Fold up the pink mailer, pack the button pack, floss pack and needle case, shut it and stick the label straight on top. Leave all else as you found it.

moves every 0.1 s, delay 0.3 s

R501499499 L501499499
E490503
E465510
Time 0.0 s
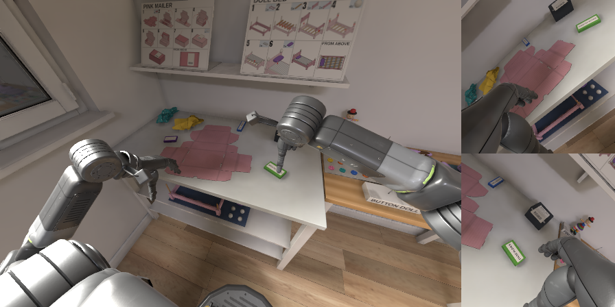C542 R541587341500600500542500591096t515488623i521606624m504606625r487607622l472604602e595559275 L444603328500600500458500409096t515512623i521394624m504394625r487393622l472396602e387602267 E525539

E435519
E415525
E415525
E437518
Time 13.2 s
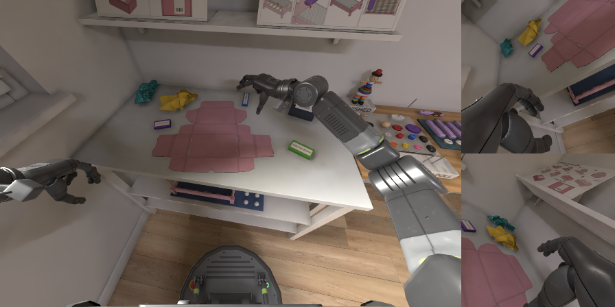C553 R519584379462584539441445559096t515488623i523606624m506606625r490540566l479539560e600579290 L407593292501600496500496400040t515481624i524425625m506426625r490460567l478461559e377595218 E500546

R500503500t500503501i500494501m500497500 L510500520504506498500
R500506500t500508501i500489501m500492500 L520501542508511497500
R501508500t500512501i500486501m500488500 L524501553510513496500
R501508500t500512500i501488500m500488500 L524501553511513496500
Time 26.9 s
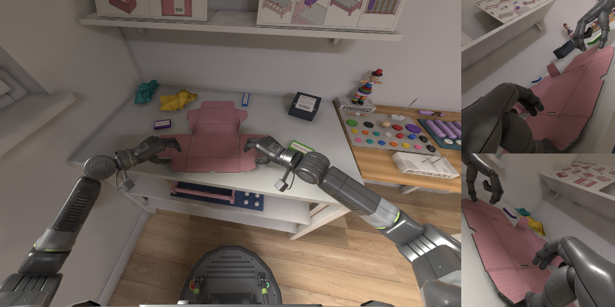C553 R521617339463584538441446560043t512516624i524574625m506574625r490540566l479539560e614600257 L446617339538584538440554441044t512484624i524425625m506426625r490460567l478461559e391611237 E500546

R482482499t509509500 L518482499t508491499
R478485499t509509499 L522485500t509490499
R477490500t510508499 L523491500
R483497501 L517497501
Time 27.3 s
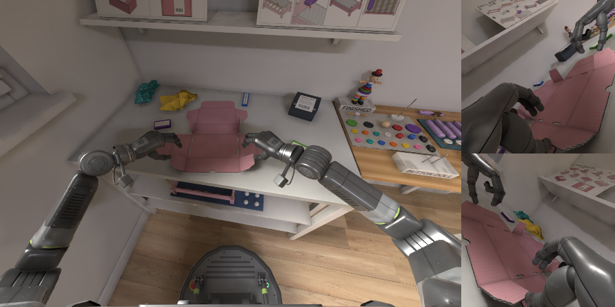C553 R519610339463584539441446560043t512516625i524574625m506574625r490540566l479539560e613599261 L448610339538584539440554441043t512484625i524425625m506426625r490460567l478461559e390609240 E500546

R504500501 L497499501t503501501
R525503500t501497501 L476502500t500504501
R534514499t499495501 L467513499t498505501
R531522499t496495501 L470523499t495505500
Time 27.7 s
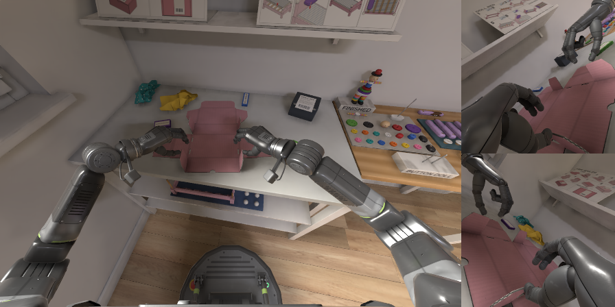C553 R511605339462584538441446560032t520527623i524574625m506574625r490540566l479539560e606602266 L456605339538584538440554441032t521472623i524425625m506426625r490460567l478461559e392610244 E500546

R519519499t494495500 L482519499t495505500
R507507500t495497500 L493507500t496503500
hold
L500499500t499501500
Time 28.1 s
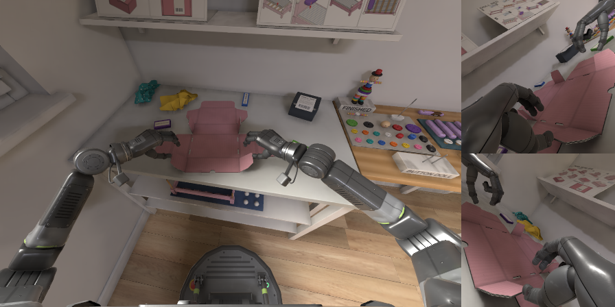C553 R523612339462584538441446560037t519522624i524574625m506574625r490540566l479539560e616597257 L444612339539584538440554441038t518478624i524425625m506426625r490460567l478461559e388608238 E500546

hold
hold
hold
L501499500
hold
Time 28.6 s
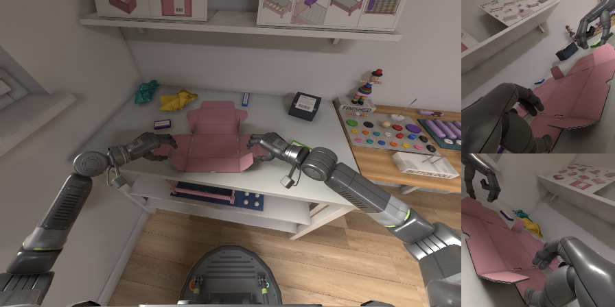C553 R524613339462584538441446560039t515520624i524574625m506574625r490540566l479539560e617597257 L443613339539584538440554441040t515481624i524425625m506426625r490460567l478461559e388608237 E500546

L501499500
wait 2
R498510500500499500500 L503510499
R496519500 L507519499
R489515500 L514515499
R483503500 L519502500
R479491499 L521490500
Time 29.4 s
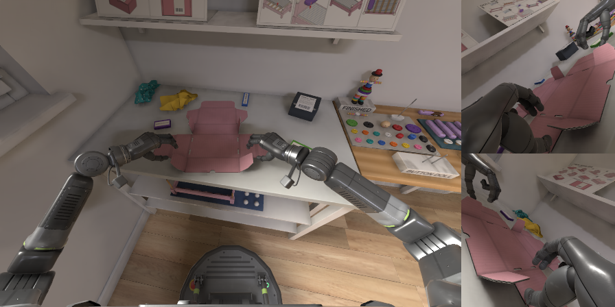C553 R524614339462584538441446560039t515520624i524574625m506574625r490540566l479539560e616597257 L444614339539584538440554441040t515481624i524425625m506426625r490460567l478461559e389609237 E500546

R479484499 L522484499
R477483500 L523483499
R474486500 L527487500
R470492499 L530493500
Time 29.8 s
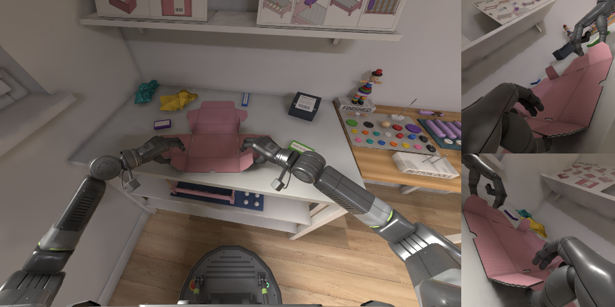C553 R517617339462584538441446560039t515520624i524574625m506574625r490540566l479539560e611602259 L451617339539584538440554441040t515481624i524425625m506426625r490460567l478461559e392611238 E500546

R469500499 L531500499
R471508499 L529507499t501498500
R476512499 L525512499
R484513499t502502500 L517513499t502497500
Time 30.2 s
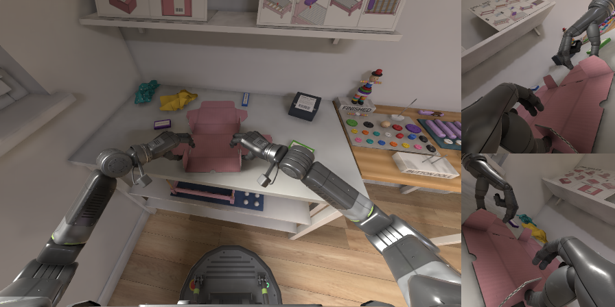C553 R507612339462584538441446560041t514518624i524574625m506574625r490540566l479539560e602607265 L461612339538584538440554441042t514482624i524425625m506426625r490460567l478461559e396613244 E500546

R492508499 L509508499
R505491499 L495491500e500499501
R518473499 L482473500
R529462500 L472462500t501501500
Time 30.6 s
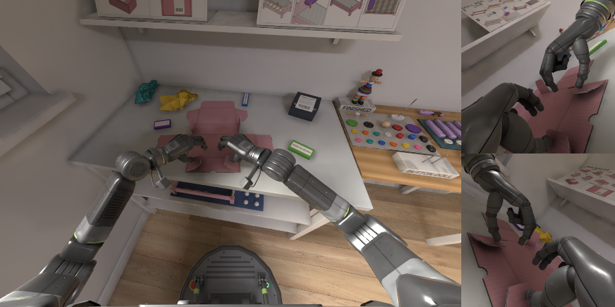C553 R497616339462584538441446560040t514519624i524574625m506574625r490540566l479539560e592612266 L471616339539584538440554441040t514480624i524425625m506426625r490460567l478461559e402617245 E500546

R532462499500499499500t500499500 L470462500499500501500t500501500
R524471498500496494500 L482472504496503504500
R513482497499492489500 L498485509493505508500t499501500
R506491497498490485500 L509494513491507511500
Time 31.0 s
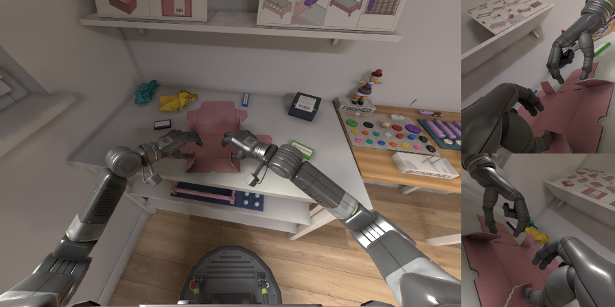C553 R502608339462584538441446560039t516520624i524574625m506574625r490540566l479539560e598608267 L466608339538584538440554441039t516479624i524425625m506426625r490460567l478461559e399614247 E500546

R505492497499489484500 L511495514490507512500
R505492496499489484500 L511495513490507512500
R504492495499489485500 L511496512491507511500
R502496493501489485500 L514499511492508511500
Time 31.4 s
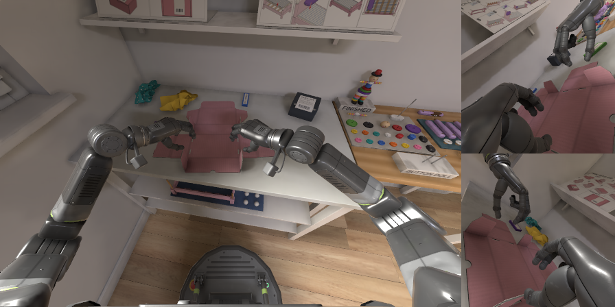C553 R510600338470589534429455554040t515519624i524574625m506574625r490540566l479539560e605596274 L462601342532590529432543441040t515480624i524425625m506426625r490460567l478461559e395606259 E500546

R500502491504489486500 L517504510493509510500
R498507489507489487500 L520509509495509509500
R497509488508488488500 L522512508496510508500
R497511488509488488500 L522513508497510508500
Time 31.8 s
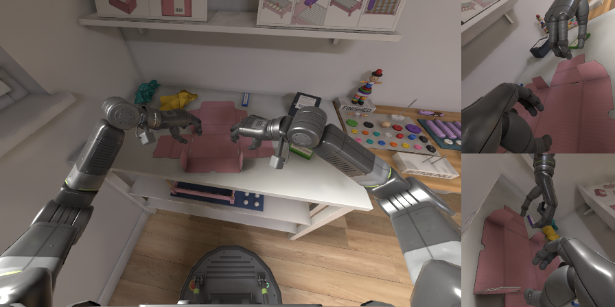C553 R512598336486594530413474542040t515519624i524574625m506574625r490540566l479539560e605587281 L466600347519597513420523444040t515480624i524425625m506426625r490460567l478461559e399598275 E500546

R497512488509489488500 L522514509497510507500
R496512487509489488500 L522514509496510507500
R497510488509489489500 L520513507496509507500
R498506493506493493500 L513507504498506505500
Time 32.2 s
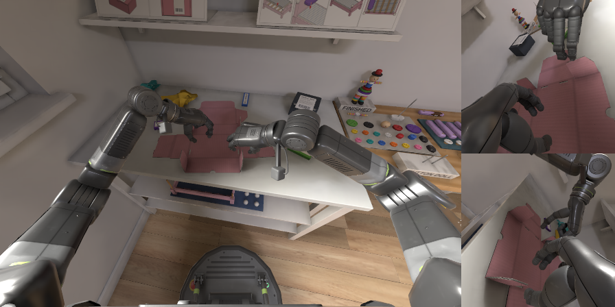C553 R511602332497592539404487524040t515519624i524574625m506574625r490540566l479539560e605585283 L475605351507600504411508455040t515480624i524425625m506426625r490460567l478461559e408595285 E500546

R499501497502497497500 L505502501
hold
hold
L499499499
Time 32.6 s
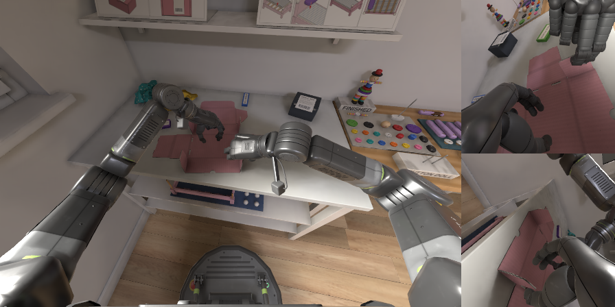C553 R510606328504587550400500510040t515519624i524574625m506574625r490540566l479539560e603585284 L482611354498600499406498466040t515480624i524425625m506426625r490460567l478461559e417592292 E500546

hold
hold
L499499499
hold
hold
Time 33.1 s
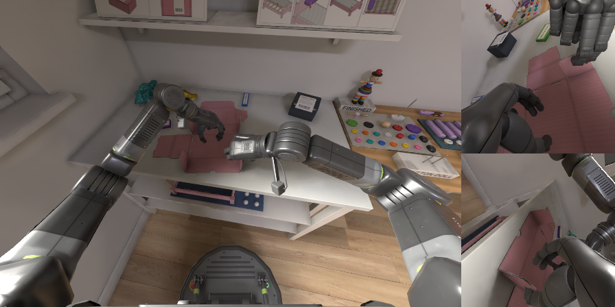C553 R510606328505587550400500509040t515519624i524574625m506574625r490540566l479539560e603585284 L482611354498600499406498467040t515480624i524425625m506426625r490460567l478461559e417592292 E500546

hold
R501514499t500505500i500495500m500495500 L501513499500499500500t500506500i500494500m500494500
R502528499 L501526499t500512500i500489500m500488500
R502532499i500495500m500495500 L501530499t500516500i500485500m500484500
R501526499t499504500i500495500m500495500 L500523500t500513500i500488500m500488500
